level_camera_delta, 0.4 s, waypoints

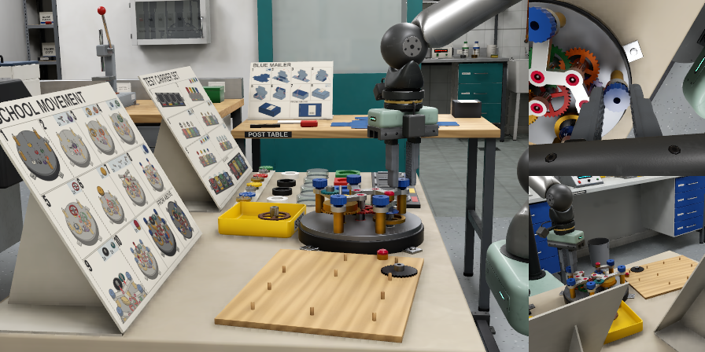R 230 247 1216, 0 100 0, 94 0 35, 24. Base. Camera 337, 0 19 98, 100 2 0

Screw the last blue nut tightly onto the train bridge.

R500499500500606500477 B500500500
